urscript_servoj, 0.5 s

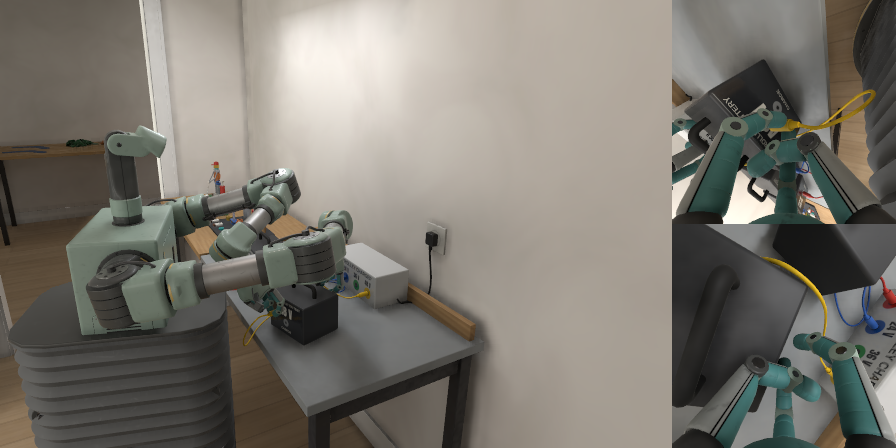R joints 100 8 -99 83 -89 76 -158, 498 104 100, -7 37 -93, 90 43 10, 31, tips 0 28 102, 18 11 147, -18 11 146. L joints 108 -2 -100 131 -134 121 -59, 346 12 92, 41 25 -88, -74 -46 -48, 18, tips 0 -28 103, 11 1 142, -11 0 143. Torso joints 259. Base. Camera 271 -1055 685, 21 93 -31, 98 -22 1
servoj([1.7520, 0.1430, -1.7290, 1.4412, -1.5546, 1.3279, -2.7586]) # right
rq_move(199) # right
set_thumb([0.000, 0.028, 0.102]) # right
set_index([0.018, 0.011, 0.147]) # right
set_middle([-0.018, 0.011, 0.146]) # right
servoj([1.8803, -0.0338, -1.7496, 2.2810, -2.3416, 2.1193, -1.0336]) # left
rq_move(223) # left
set_thumb([0.000, -0.028, 0.103]) # left
set_index([0.011, 0.001, 0.142]) # left
set_middle([-0.011, 0.000, 0.143]) # left
set_torso([0.259])
set_base([0.000, 0.000, 0.0000])

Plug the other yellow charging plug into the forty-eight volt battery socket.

set_thumb([0.000, 0.028, 0.103]) # right
set_index([0.018, 0.011, 0.146]) # right
set_middle([-0.019, 0.011, 0.146]) # right
servoj([1.8256, -0.0603, -1.8304, 2.2737, -2.4090, 2.0993, -0.9795]) # left
rq_move(215) # left
set_thumb([0.000, -0.029, 0.103]) # left
set_index([-0.015, 0.003, 0.126]) # left
set_middle([0.015, 0.003, 0.126]) # left
set_base([0.000, 0.000, -0.0002])
